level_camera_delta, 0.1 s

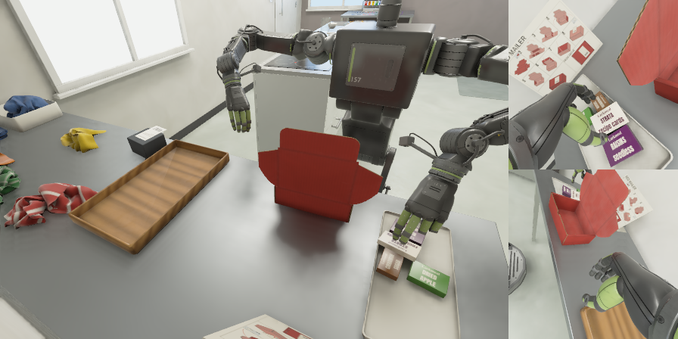R -62 428 843, 0 100 2, 29 2 -96, 40, tips 15 19 124, 21 74 126, 4 74 126, -13 74 122, -27 76 110. L 345 499 403, -1 100 0, 71 1 70, 73, tips 15 -3 124, 24 -91 125, 6 -91 125, -10 -40 66, -21 -39 59. Base. Camera 1450, -3 60 80, 100 6 0

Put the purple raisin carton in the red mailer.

R500500500500500500499t500500500i500499500r500500500l500500500 L505501504500516500503t500501500i500500500m500499500r500500500l501500500 B500500500
